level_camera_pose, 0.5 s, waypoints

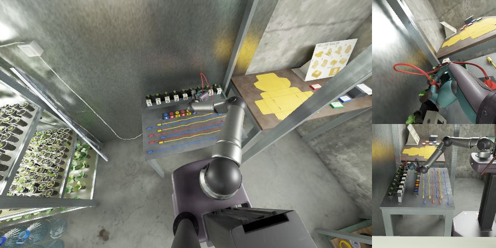R 134 753 799, -9 31 95, 98 -11 13, 0, tips 19 37 105, 19 58 107, 7 45 63, -10 44 56, -22 41 51. Base. Head -12 58. Camera 854, 0 85 53, 100 0 0
R534688450491531595598489513000t500500500i500500500m500500500r500500500l500500500 B500500500 E500500

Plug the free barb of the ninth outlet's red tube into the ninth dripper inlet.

R532693449490532594598490514000t503525481i506474480
